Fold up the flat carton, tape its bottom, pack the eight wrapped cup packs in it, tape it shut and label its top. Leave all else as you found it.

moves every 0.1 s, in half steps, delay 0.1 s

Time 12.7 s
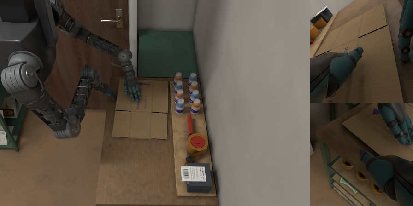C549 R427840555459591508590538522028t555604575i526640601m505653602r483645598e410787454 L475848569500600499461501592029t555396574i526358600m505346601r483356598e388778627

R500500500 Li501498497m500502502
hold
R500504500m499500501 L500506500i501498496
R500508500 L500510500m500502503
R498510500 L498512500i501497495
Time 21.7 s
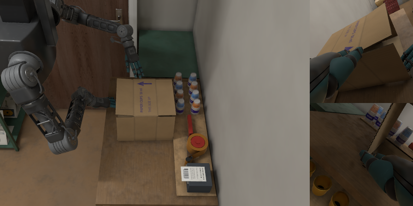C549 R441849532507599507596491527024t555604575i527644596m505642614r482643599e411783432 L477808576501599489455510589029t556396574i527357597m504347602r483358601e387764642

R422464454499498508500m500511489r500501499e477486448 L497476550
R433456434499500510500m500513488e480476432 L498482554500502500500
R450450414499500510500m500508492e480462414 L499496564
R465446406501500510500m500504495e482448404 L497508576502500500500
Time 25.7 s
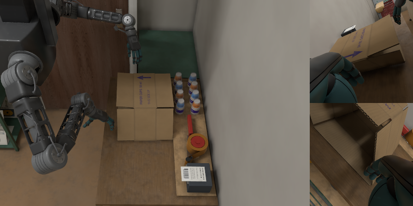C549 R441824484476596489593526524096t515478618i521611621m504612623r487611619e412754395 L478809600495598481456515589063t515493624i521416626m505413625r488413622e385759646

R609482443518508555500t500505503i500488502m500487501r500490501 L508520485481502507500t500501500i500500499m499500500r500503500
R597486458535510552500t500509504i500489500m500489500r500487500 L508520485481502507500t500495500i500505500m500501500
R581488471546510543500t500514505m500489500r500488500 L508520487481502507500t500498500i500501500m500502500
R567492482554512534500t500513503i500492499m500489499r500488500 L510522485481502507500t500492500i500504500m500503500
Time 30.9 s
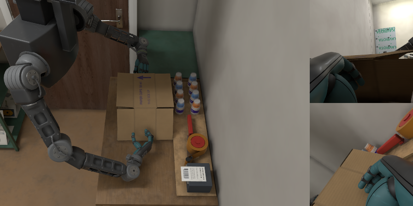C549 R493826477470500595595500530052t515513625i521580625m504580625r487581622e410782425 L485827584470565430454555570051t515486625i521420626m504420625r488419622e413770632

R492498527500492500500 L462500525500492500500 B510503479
R492500527500492500500 L458500524500492500500 B510503478
R489500531500490500500 L454500526500490500500 B510504477
R489500533500490500500 L453500530500490500500 B511504476
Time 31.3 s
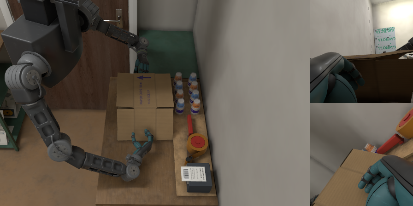C549 R493826477470500595595500530052t515513625i521580625m504580625r487581622e409782426 L485827584470565430455555570051t515486625i521420626m504420625r488419622e415767633

R491500533500490500500 L454500528500492500500 B511504476
R492500529500490500500 L454500526500492502500 B511505476
R489500531500490500500 L454500526500492502500e455480504 B511505476
R489500531500492500500 L456500528500490500500e457478504 B511505476
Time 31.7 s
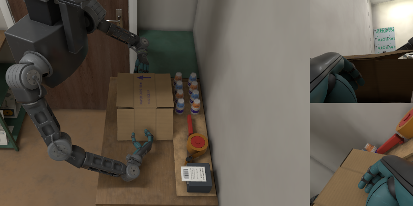C549 R493826477469500595595500531052t515513625i521580625m504580625r487581622e409782427 L485827584470565430455555571051t515486625i521420626m504420625r488419622e417763632

R492500525500492500500 L458500522500492500500 B510505478
R493500523500492500500 L458500522500492500500 B509504480
R492502525500492500500 L465500521500494500500 B508504481
R493500517500494500500 L469500516498494500500 B506504483
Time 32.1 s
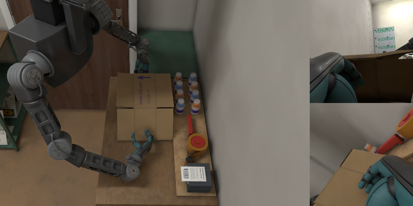C549 R493826477470500595595500530052t515513625i521580625m504580625r487581622e409783428 L486827584469565430455554571051t515486625i521420626m504420625r488419622e420759631

R495500518500494500500 L474500514500494500500 B505503486
R496498514 L478500511 B505502489
R495500507500498500500 L483500506500498500500 B504502492
R497500506500498500500 L493500505 B502502495
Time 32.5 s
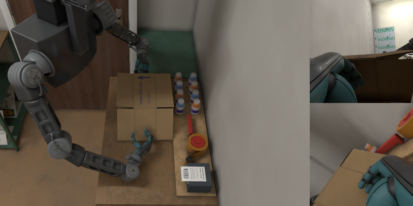C549 R493826477470500595595500530052t515513625i521580625m504580625r487581622e409783429 L485827583469565430455554571051t515486625i521420626m504420625r488419622e422758630

L495500505
hold
hold
hold
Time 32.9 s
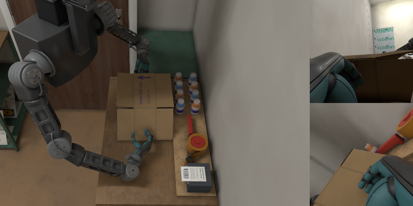C549 R493826477470500595595500530052t515513625i521580625m504580625r487581622e409783430 L486827584469565430455555571051t515486625i521420626m504420625r488419622e422757630

hold
R502502502 L518522501485500506500
R501502504 L533542495472502512500
R503500510 L532534474477502509500
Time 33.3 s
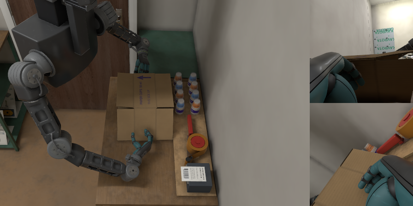C549 R493826477470500595595500530052t515513625i521580625m504580625r487581622e409783430 L486828584468562428454556569051t515486625i521420626m504420625r488419622e424759629

R502498514 L515512454
R497502520 L501502450
R495502520 L501500454
R499494524 L504496458
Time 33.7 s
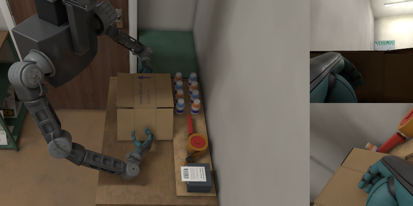C549 R493827480470500595595500530052t515513625i521580625m504580625r487581622e409783431 L490832576465553423453561563051t515486625i521420626m504420625r488419622e431767625

R500488530 L503490462
R498486530 L502486470e492496503
R498486526 L501484476e493492505
R497486522 L501486482
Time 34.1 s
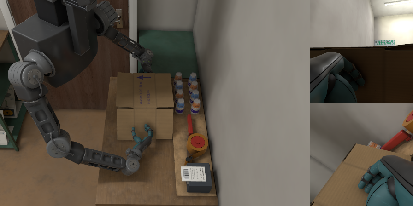C549 R493825485470500595595500530052t515513625i521580625m504580625r488579621e406785432 L491830568465553423453561563050t515486625i521420626m504422625r488419622e429768624

R497488520r499504501 L500488486m500496500
Rr499506501 L499492490
R498496512m500503502 Li500497500m500494501
Rm500504502r500505501 Lm500493501
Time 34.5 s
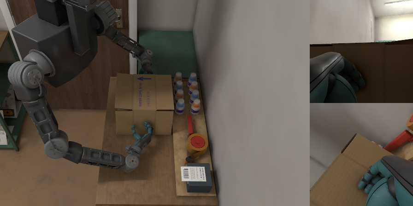C549 R493823487471501596596500529050t515513625i521579625m504578624r487579621e404785431 L491828566465553423452561563048t515486625i521422625m504424624r488419622e428767624

Li500496500m500492501
Ri501501500m500505501 Li500495500m500491501
Ri501501500m500506501
R494496511502496498500 L499496494i501495501m500491502
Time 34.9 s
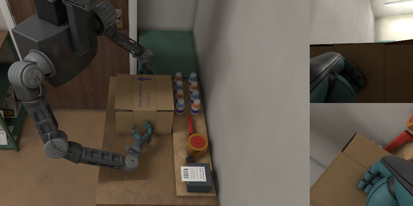C549 R493823487471501596596500529051t515513625i521580625m504578625r487582622e404785431 L491828566465553422452561563049t515486625i521422625m504423625r488419622e428766624

R484478512503496496500i501501501r500501500 L489478494501502496500i501495501m500491502
R473456508501496490500m500506502r501500500 L481458489501504490500i501495501m500490501
R455446489501502478500r500499500 L488446470503512478500i501494501
R442444467501510466500m500507502r500498500e416500470 L509442449505524466500i501494500m499491500
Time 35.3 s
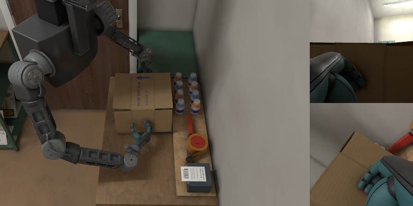C549 R492820487471501596596499529051t515513625i521579625m504579625r487583622e400785429 L490825567466553422453562563050t515486625i521421625m505421626r488419622e425764625

R431444449497516451500i500503500m500507501 L527440425505534452500
R425444443493518440500 L537438410502540442500i501493500e557514508
R424452438485520435500m500507501 L548444396498544433500e583528498
R430460439479522436500m500508501 L555452389494546432500e603538487
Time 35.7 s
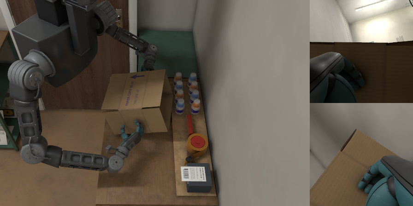C549 R479808476485512598593469518051t515513625i521579625m504579625r488582622e380784424 L494812555471565430488570570051t515486625i521420625m505420625r488419622e429764627

R445470450478520446500i501505501 L551466396492540442500m498491501
R459482464479516461500 L539478411492532456500i500494500
R465490475481514467500i501506501m500509501 L532488422493526465500
R467492475480514469500 L529490423493524467500
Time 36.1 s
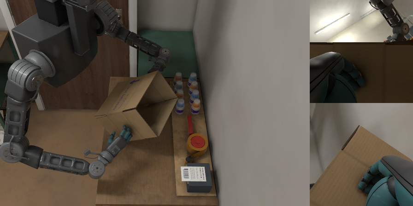C549 R468803463508529595579440511050t515513625i521578625m504579625r488581622e362781423 L504805536480570432534570562051t515486625i521420625m504421625r488419622e448772623

R469496475478516473500i501507501m500510502 L528496419491524466500i501493500m499490501
R471500476475516474500i501508501 L528500417489524466500
R471502476473516474500 L527502415487524466500m500490501
R473502476473516476500i502508500m500510501e454482513 L525502415487524468500
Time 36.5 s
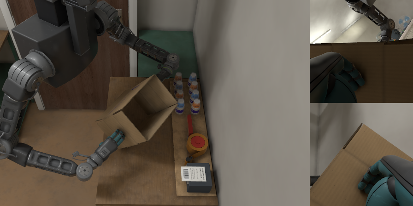C549 R462802456526540588568428512050t515513625i521578626m504579625r488581622e351778425 L511803522484568429559565549051t515486625i521420625m503421625r488419622e461777614

R475506478473518480500i502508500m500510501e456480514 L521506414486524470500
R477510478472518482500i502509500e457482518 L521510414486522472500
R477512480470518484500i501509500 L519514414484522473500m500489501
R477514478470520484500 L519516410484522473500i500495501
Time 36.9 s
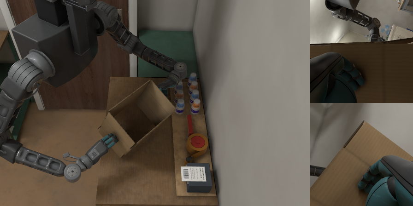C549 R457803450542549577560422517051t515513625i521579625m504580625r488581622e342774429 L516803508486564424576556533051t515486625i521419625m503421625r488419622e473781600

R473520474466526485500i501509500 L522524388480526473500
R470528469463532489500m499510502 L526532366478532473500m501490501
R468530469464534495500 L520534359479532477500i500497500
R472530474472532498500 L511532372483528481500
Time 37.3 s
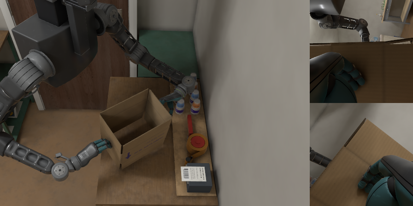C549 R451808442561559552555420525052t515513625i521580625m504581625r488581622e332770438 L522807485481553417590544508052t515486625i521418626m504420626r488419622e486783579

R480528483480524501500e476488543 L500532405490522486500
R489526490488516502500i500507500m499508501e488494525 L495530437495514491500
R501522496493508503500 L493526465i500498499m500488500
R504522501m499506501 L490522482
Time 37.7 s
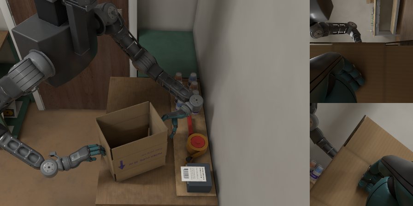C549 R445813437570564532559423526055t515513625i522582625m504583626r488581622e326767449 L524812466472547416593536489051t515486625i521418626m504422626r488419622e496776557

R505516505i500504501m499504501 Lm500486501
Ri500503501m500502501 Li500499500
R498506502m500501501 L491510495i500501500m501486501
R488506496i500502501m500500501 L496510497i500502500
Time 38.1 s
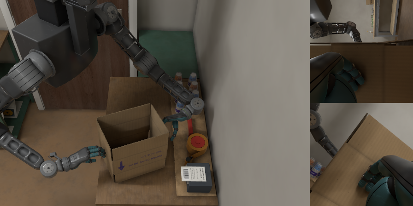C549 R445815436570564531559423525056t515513625i521583626m503585626r488581622e326768450 L525814465471546416593536488052t515486625i521417625m503422625r488419622e497775554

R477506491i500502500m500499500 L506508503m501487501
R469504487i499500500 L513504508i500502500m502491500
R477500489i500497499m501497499 L513502506m501502500
Ri500496499m501496499 L508500503500500498500m500509500
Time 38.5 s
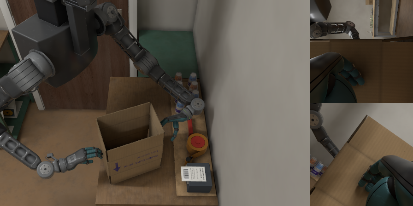C549 R441816435569565530560424526056t515513625i521585626m503584626r488581622e324767451 L526815465472547416593535488058t515486625i521419625m504408626r488419622e498774553

R498500500 Lm499511500
Ri500498500 Lm499508499
hold
hold
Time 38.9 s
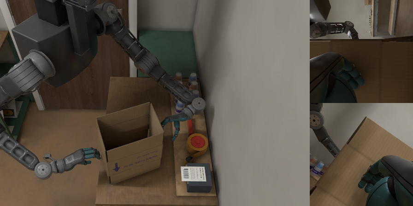C549 R440816434569566530560425526053t515513625i521581625m504581625r488581622e324766451 L527815466472547417593535488052t515487625i521420625m504418626r488419622e498774553

L499468506521490507500t500489500i500512500m500512500r500512500
L496436512542482514500
L494418515552478516500t500489500i500512500m500512500r500512500
L494418513552478518500t500489500i500511500m500512500r500512500
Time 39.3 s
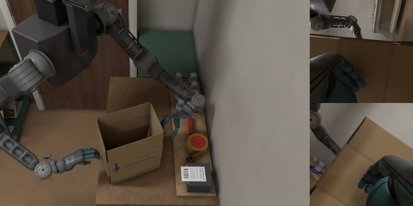C549 R440816434569566530560425526052t515513625i521580625m504581625r488581622e324766451 L527810467475558422592539500036t515479625i521428625m504428625r488428622e497776559

L495418509552476518500t500489500i500509500m500505500r500505500e515490537
L494420511552476518500t500496500i500505500m500505500r500505500
L494420511552476520500t500496500i500503500m500503500r500503500
L495420509552478520500t500495498i500503499m500503499
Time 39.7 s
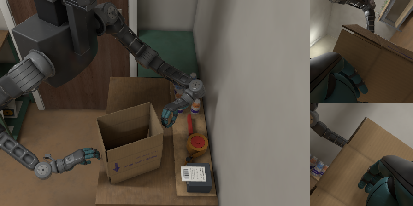C549 R440816434569566530560425526052t515513625i521580625m504581625r488581622e324766451 L526794471479581445585543530014t515468625i521439625m504437625r488437622e499775566

L495422509552478520500t500499500i499500500m500501500
L497426510548478517500t500499500i500500501m500501500
L499454506533484511500i500499501
L500482502
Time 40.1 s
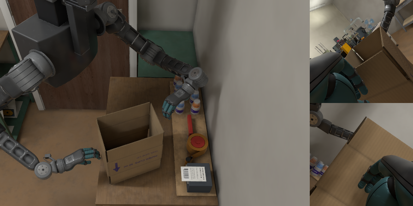C549 R440816434569566530560425526052t515513625i521580625m504581625r488581622e324766451 L525779474476593472573536558011t515466624i521440625m504440625r488440622e506769566

hold
hold
R502500500
R504500501 L502500500 B499499500
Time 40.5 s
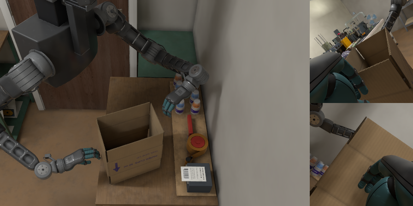C549 R440816434569566530560425526052t515513625i521580625m504581625r488581622e324766451 L524777474475594477571534562010t515466624i521440626m504441625r488440622e507767566

R508500501 L506500503 B498498499
R510500499500498500500 L509500505 B496498498
R516500500 L515500506 B495497496
R522500503 L519500509500498500500 B494496495
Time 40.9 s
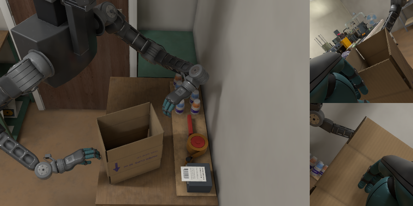C549 R440816434569566530560425526052t515513625i521580625m504581625r488581622e323766450 L524777474475594477571534562010t515466624i521440626m504441625r488440622e506767566

R526500502500498500500 L523500507 B492495495
R530500504e515510480 L525500512500498500500 B490494494
R533502507500498500500 L528500514500496500500 B489493494
R536500503500498500500 L532500513 B489493493
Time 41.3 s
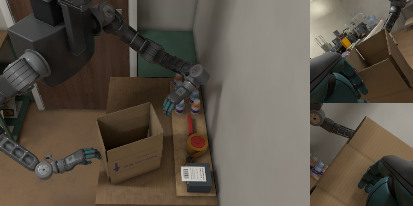C549 R440816434569566530560424526052t515513625i521580625m504581625r488581622e322769448 L525777475474594477571534561010t515466624i521440626m504441625r488440622e504766564

R540500504500496500500 L536500515500496500500 B488492492
R544498506500496500500 L538500518 B487492491
R544500504498496500500 L538502518500496500500 B486491491
R545500509500496500500 L538502520 B486490491
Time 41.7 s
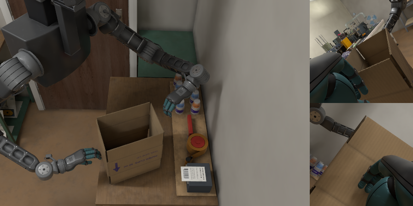C549 R441816434569566530560425526052t515513625i521580625m504581625r488581622e319772446 L525776474474594477571535562010t515466624i521440626m504441625r488440622e501764563

R547500507 L542498518500496500500 B486490491
R547498507500496500500e532516476 L542498516500496500500 B485491490
R547500511e532516476 L542500520502496500500 B485490490
R545500509500496500500 L540500520502496498500 B486490491
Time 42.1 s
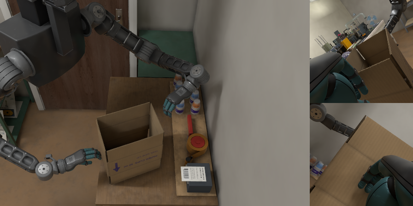C549 R441816434569566530560425526052t515513625i521580625m504581625r488581622e317776444 L525777474474594477571535562010t515466624i521440626m504441625r488440622e498761560

R544500504500496500500 L538500518500496498500 B487490491
R545500509 L540500520 B487491491
R543500508500498500500 L538500520500496500500 B487491492
R537500507500496500500 L532500517 B488491493
